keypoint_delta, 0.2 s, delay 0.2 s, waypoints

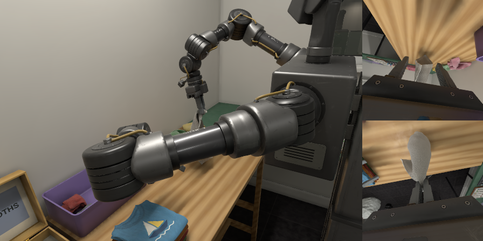R 78 349 979, 22 97 -13, 51 0 86, 6. L -48 499 783, 39 71 59, -83 0 56, 70. Base. Camera 662, -2 37 93, 100 4 0

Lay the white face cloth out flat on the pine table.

R500500500502499504497499496 L504500513506500497497500501 B500500500
